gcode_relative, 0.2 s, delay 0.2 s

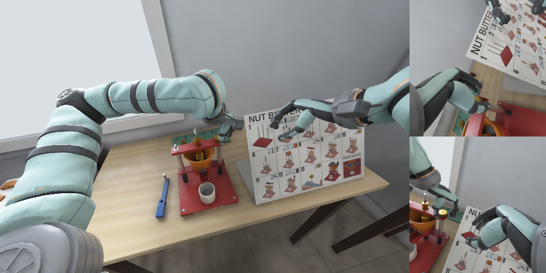R 491 21 1108, -11 50 -86, 85 49 18, 26, tips 13 20 105, 20 59 105, 6 59 105. L 487 158 1046, -1 0 -100, -100 1 1, 33, tips 12 -16 105, 18 -62 106, 3 -63 105. Base. Head 28 29. Camera 176 42 1324, 66 41 -63, 46 -88 -9

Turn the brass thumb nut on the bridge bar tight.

T1 G91 G1 X-0.7 Y1.4 Z0.3 A0.0 B0.0 C0.0 S26.2
T2 G91 G1 X-13.1 Y12.7 Z0.0 A0.0 B0.0 C0.0 S32.6
M100 (base) -0.1 -0.4 0.0
